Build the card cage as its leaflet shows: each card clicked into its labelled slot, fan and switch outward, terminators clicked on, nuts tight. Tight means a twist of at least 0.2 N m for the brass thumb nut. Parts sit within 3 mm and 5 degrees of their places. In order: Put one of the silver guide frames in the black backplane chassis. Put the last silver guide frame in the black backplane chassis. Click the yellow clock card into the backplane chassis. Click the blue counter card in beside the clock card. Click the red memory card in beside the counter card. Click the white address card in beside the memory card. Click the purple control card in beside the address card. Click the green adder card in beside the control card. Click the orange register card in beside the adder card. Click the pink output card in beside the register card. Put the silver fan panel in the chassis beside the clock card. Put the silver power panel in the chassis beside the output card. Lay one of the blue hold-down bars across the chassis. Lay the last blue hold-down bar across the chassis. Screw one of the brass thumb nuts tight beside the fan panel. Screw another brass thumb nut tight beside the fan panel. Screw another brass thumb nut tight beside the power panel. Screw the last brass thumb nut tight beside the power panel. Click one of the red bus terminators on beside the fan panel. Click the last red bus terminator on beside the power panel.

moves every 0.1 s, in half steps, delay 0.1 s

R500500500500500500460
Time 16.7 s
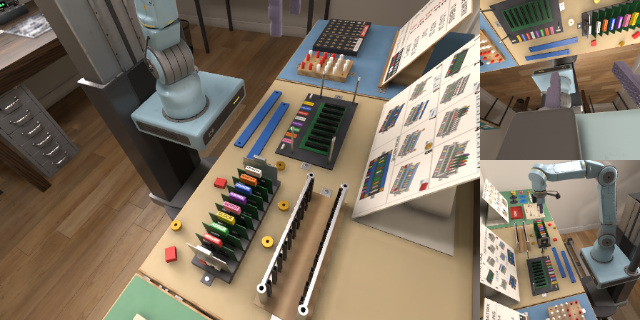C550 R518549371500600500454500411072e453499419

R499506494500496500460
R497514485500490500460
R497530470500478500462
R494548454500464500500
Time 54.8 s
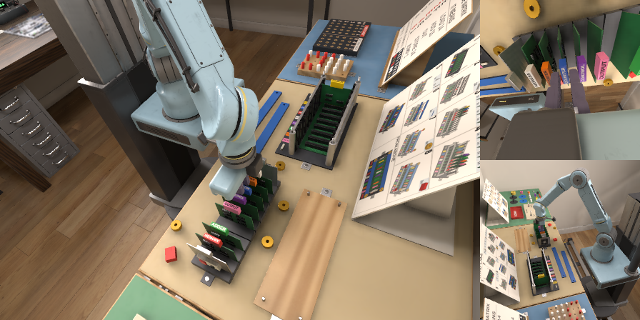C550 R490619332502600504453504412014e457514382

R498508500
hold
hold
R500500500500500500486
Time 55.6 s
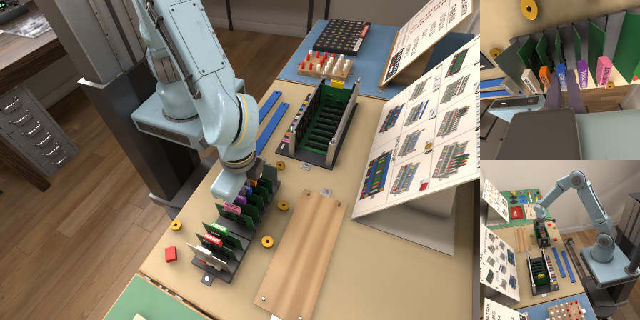C550 R490621332502600504453504412009e457515381

hold
R500498500
R500488500
R500472498
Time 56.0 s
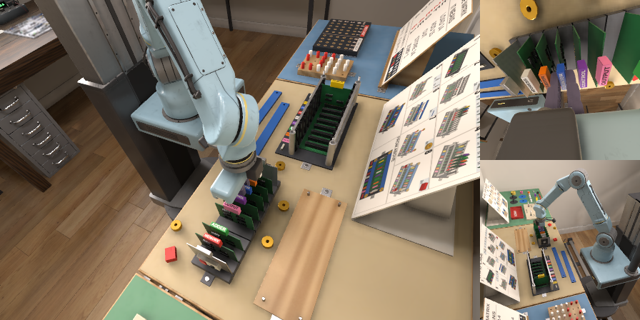C550 R490621332502600504453504412008e457515381

R500450498498500501500
R498434500495500503500
R498424500495500503500
R500420498
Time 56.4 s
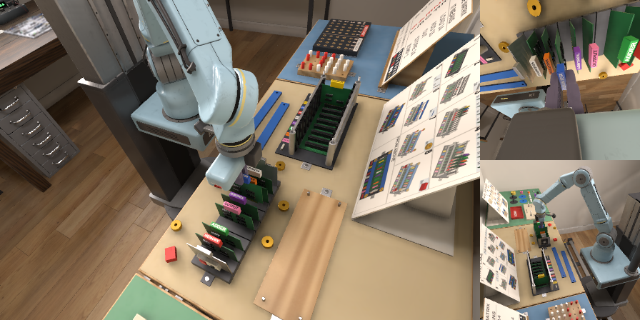C550 R490608332501600501453501412008e456511387

R505422503498500501500
R511428513
R526454531
R544478549
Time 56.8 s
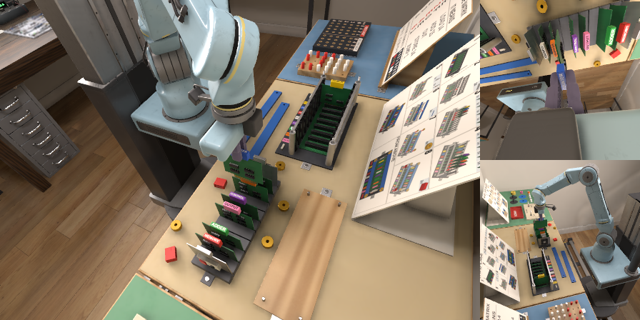C550 R491592334500600499453499412008e454506396

R560492569
R567498582
R569500584
R571500584502500499500
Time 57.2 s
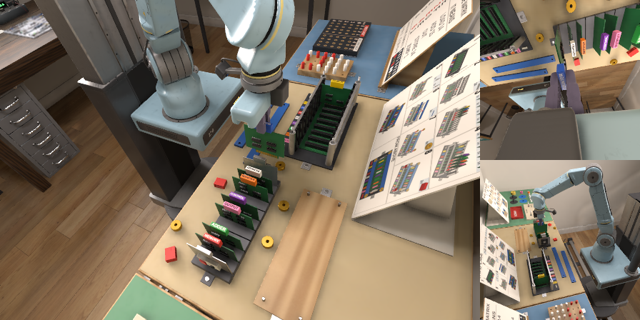C550 R505591349500600500453499412008e456504403

R569500582
R569502582
R571500584
R571500584
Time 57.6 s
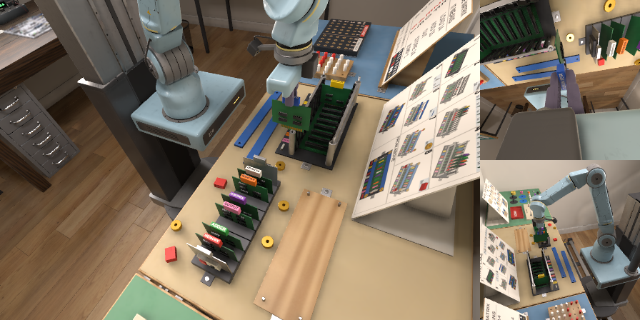C550 R520591367500600500453500412008e460503409

R569500584
R569500584
R569500584e532508505
R571500584
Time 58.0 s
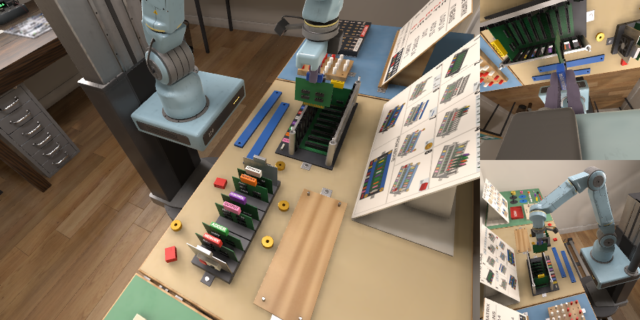C550 R535591386500600500453500412008e467504412

R571500582
R566502579
R552506566
R538512546
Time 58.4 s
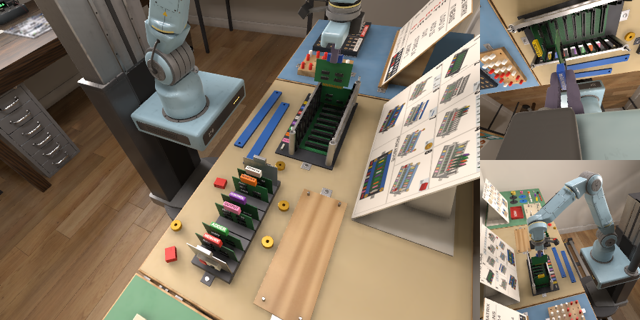C550 R551591405500600500453500412008e478508415

R523518526
R510520511
R501514502
hold
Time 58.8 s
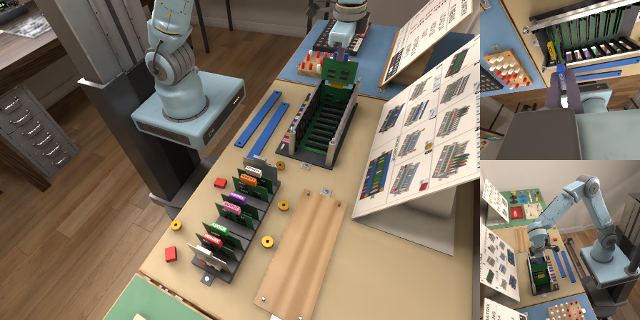C550 R555595408500600500453500412008e481509415

hold
hold
hold
R498514500
R498530500
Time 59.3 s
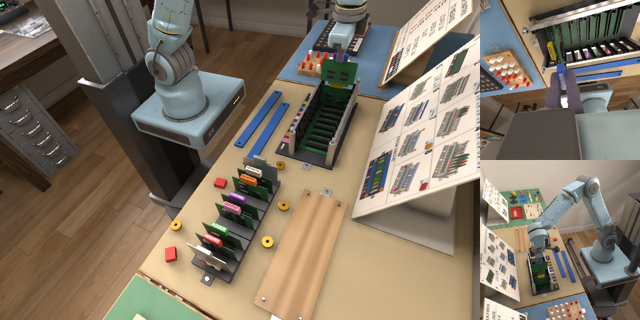C550 R554596408500600500453500412008e482509415

R498552500
R500568500
R500574500
R500570500
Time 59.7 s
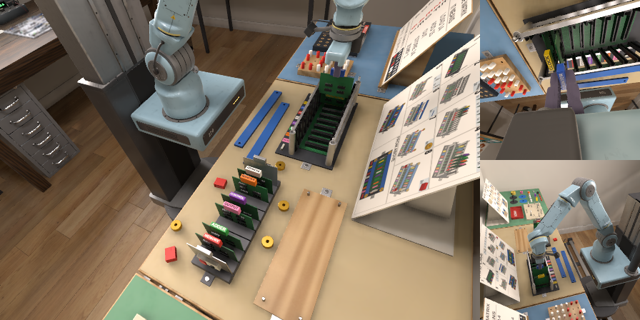C550 R554608408500600500453500412008e485512413

R498550500500500498500
R498530500
R500512500
hold
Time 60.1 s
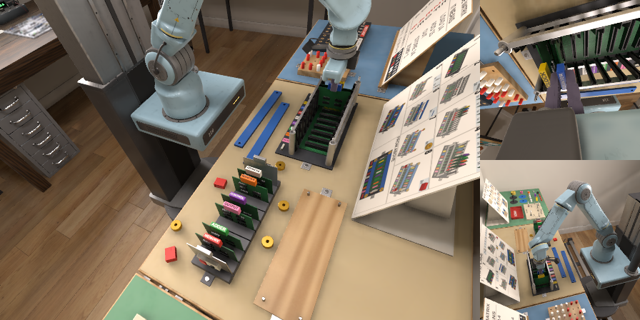C550 R554617408501600500453501412008e490515411

hold
R500500502
R498496501
R498500501
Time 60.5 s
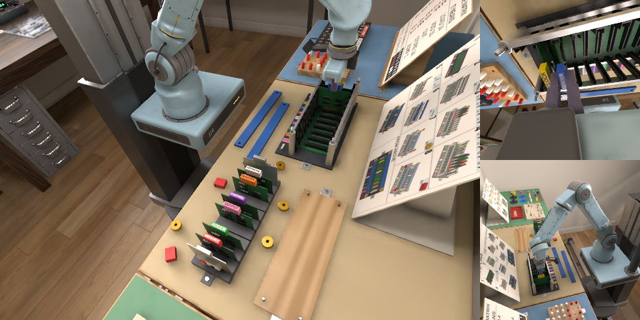C550 R554617408501600500453501412008e490515411

R498506500
R500508500
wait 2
R502500500
R502496499
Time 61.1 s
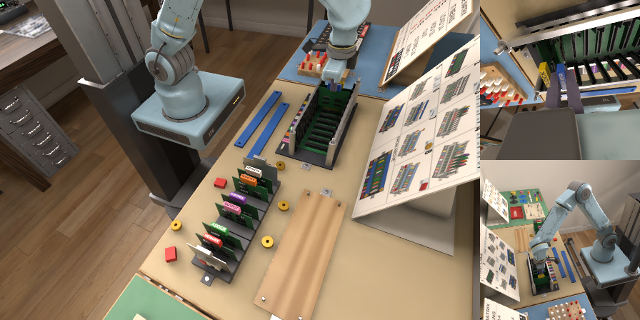C550 R554617408501600500453501412008e490515411

R502500499
R502506499
R502508499
hold
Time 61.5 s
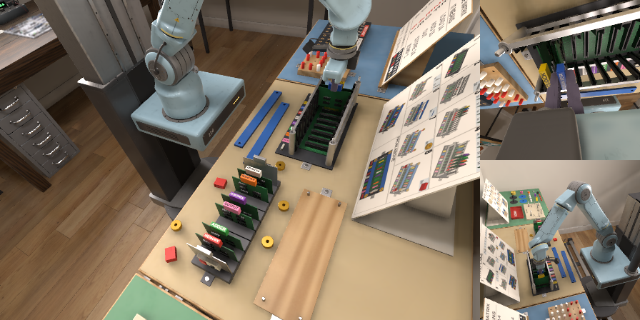C550 R554617408501600500453501412008e491515411

R500502500
hold
R500504500
R500510500
R500518500
R500522500
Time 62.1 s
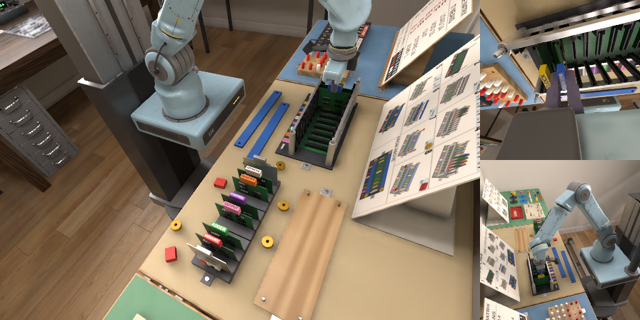C550 R554618408501600500453501412008e491516411

R500524500
R500522500
hold
hold
R500516500
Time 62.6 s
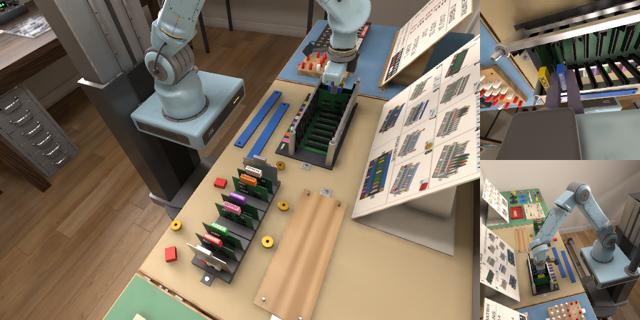C550 R554619408501600500453500412008e492516411

R500510500
R500504500
R500498500
R500496500
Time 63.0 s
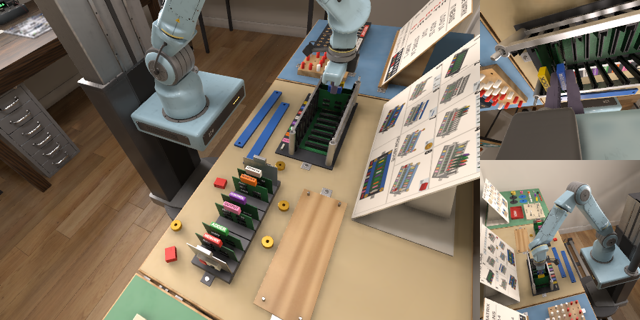C550 R554619408501600500453501412008e492516411

hold
hold
R500496500500500500510
R500496500500500500505
hold
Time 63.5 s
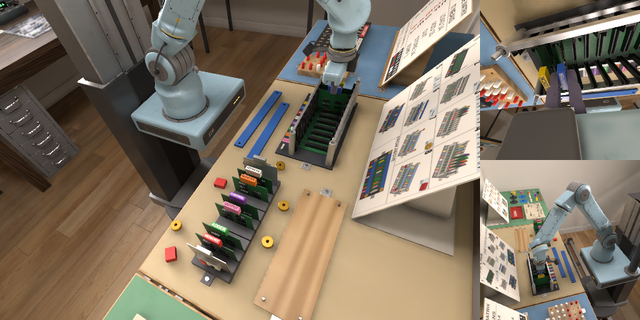C550 R554618408501600500453501412014e491516411

hold
R502494500
R501484502
R498470500
R494460492
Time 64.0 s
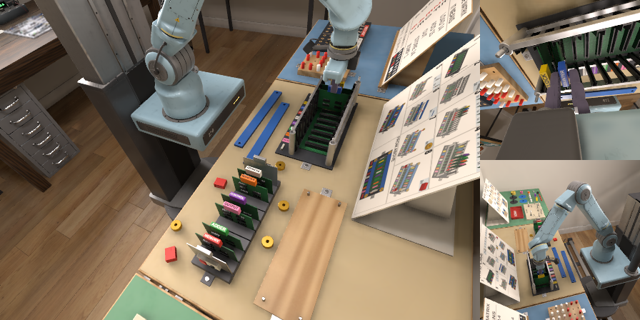C550 R555616408501600500453501412014e490515411

R480464473
R463482448
R449494430502500500500e460488470
R439500418
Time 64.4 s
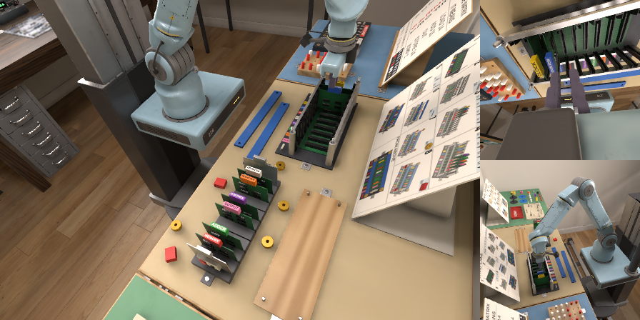C550 R550610402501600500453501412014e484512411

R433500410
R431500410
R431500410
R435500411
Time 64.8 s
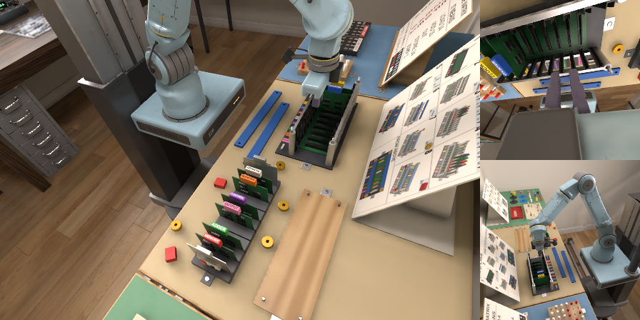C550 R536610384501600501453502412014e474509404

R434500413500500500500
R433500410
R435500411
R433502408500500500500
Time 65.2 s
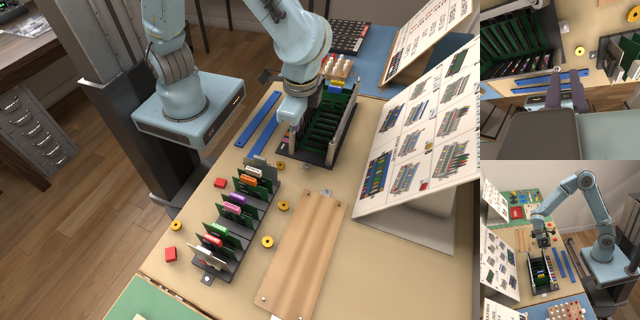C550 R521609364501600502453502412014e466509398

R434502413
R433500410
R434500413500500500500
R431500408e466518453
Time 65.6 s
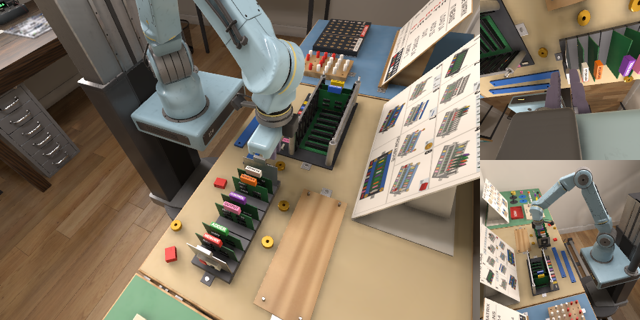C550 R504610342501600502453502412014e459511388

R433500410
R434500413500500500500
R436500413
R433502408502500500500
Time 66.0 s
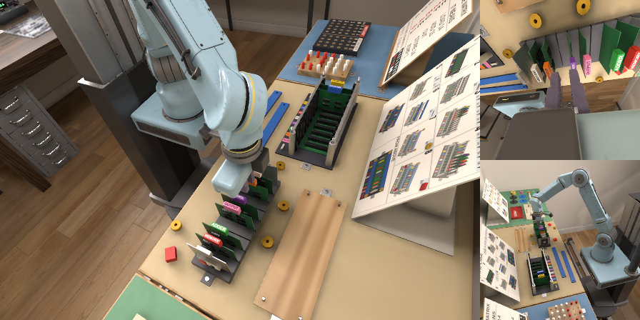C550 R491610325502600502453503412014e453514381

R437504417
R448508432
R464514452
R480524473
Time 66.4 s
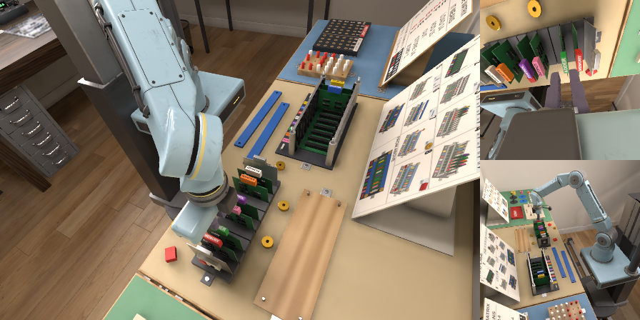C550 R478610308502600504453504412014e448521371

R496522491
hold
R500502500
hold
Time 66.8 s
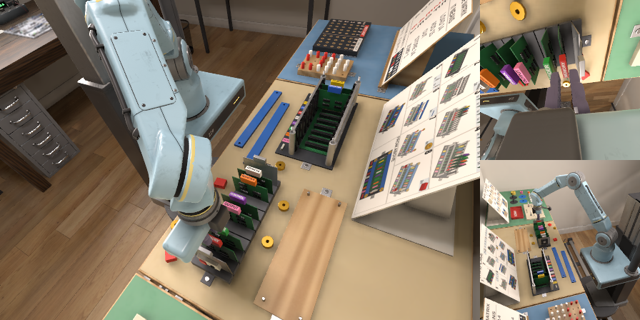C550 R475614304502600503453504412014e447524368

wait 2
R500508502500500498500
R500516502
R500522500
R500524500
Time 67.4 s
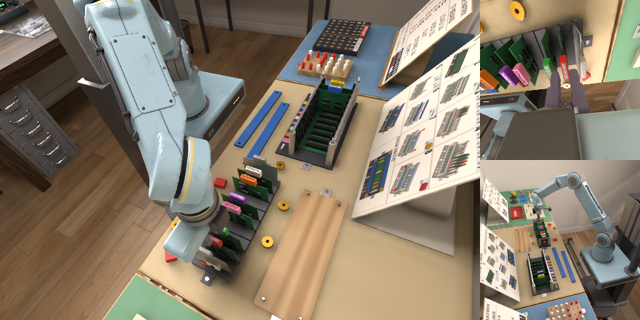C550 R475616304503600504453504412014e447524367

R500524500
R498518500
R498510500
hold
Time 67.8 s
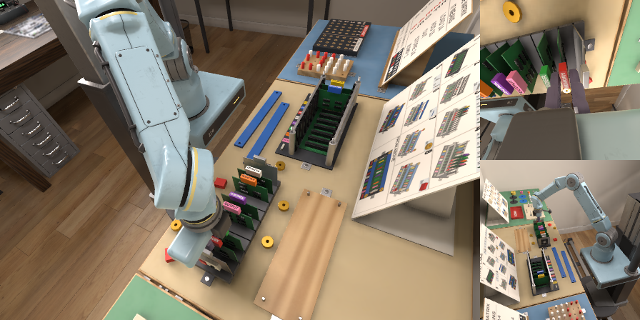C550 R475621304502600504453504412014e447526365

hold
hold
R500500500500500500486
hold
hold
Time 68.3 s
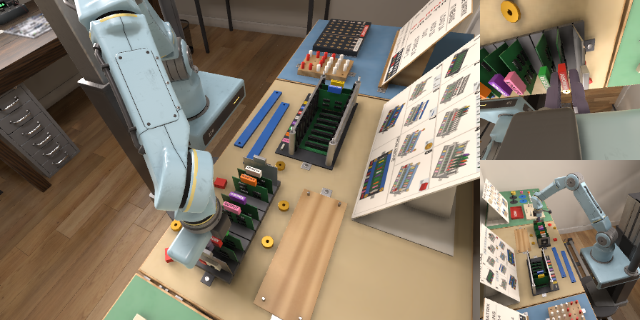C550 R475621304502600504453504412010e447526365

hold
hold
R502500500
R502492500
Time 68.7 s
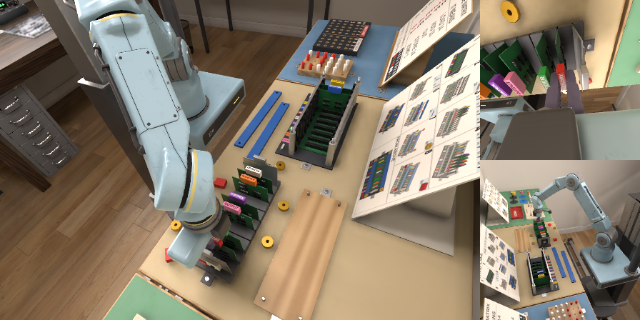C550 R475621304502600503453504412008e447526365

R500478500
R500460500500500500500
R499442498498500501500
R499428498495500503500
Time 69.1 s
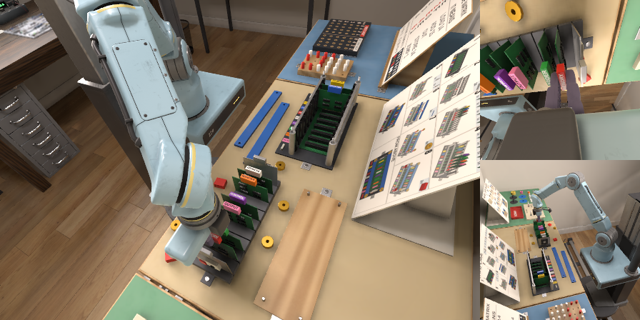C550 R475617304502600503453504412008e447524367

R499418498495500503500
R502418500497500503500
R506422508
R519442523500500500500
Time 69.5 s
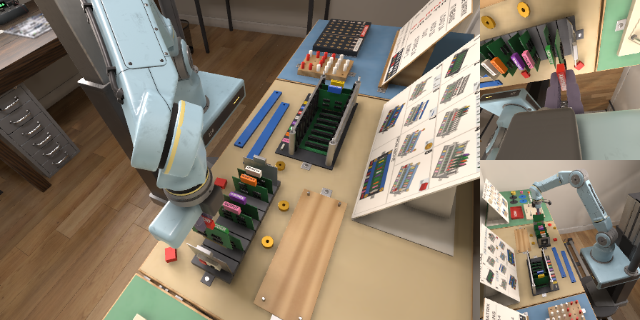C550 R475599304500600500453500412008e447518374

R535466545
R550484565
R559494580
R564500585e512476546
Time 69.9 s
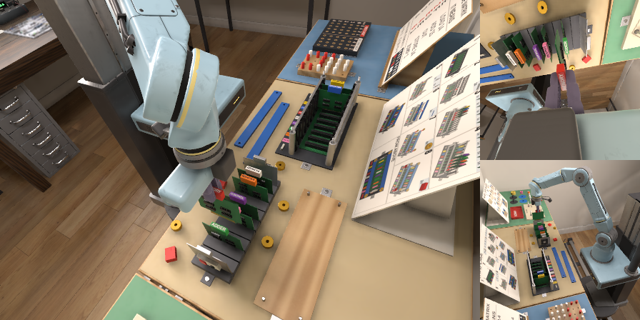C550 R482591313500600500453500412008e449513382

R568500588
R566500585
R566500587
R568500588
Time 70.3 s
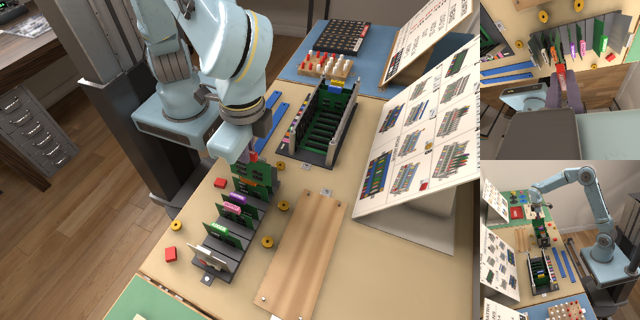C550 R496591331500600500453500412008e453508392

R566500587
R566500585
R564498585
R568498588
